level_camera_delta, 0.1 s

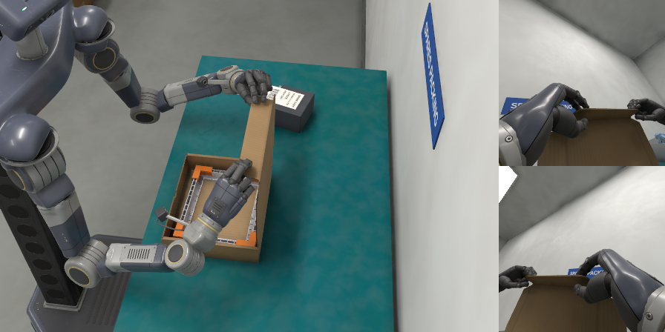R -15 984 905, 53 11 84, 27 -96 -4, 15, tips 13 33 124, 22 60 124, 10 65 125, -10 42 58, -22 41 52. L 17 986 1135, 28 11 -95, -26 96 4, 15, tips 10 -34 123, 26 -61 125, 5 -66 127, -10 -42 57, -22 -41 52. Base. Camera 1295, 0 73 68, 100 0 0

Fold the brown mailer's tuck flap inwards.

R494494464502501517509t501495500i501506501m499502500r500499505l501498505 L504494536502499518511t503506501i498491500m501499499r500501503l500501503 B500500500
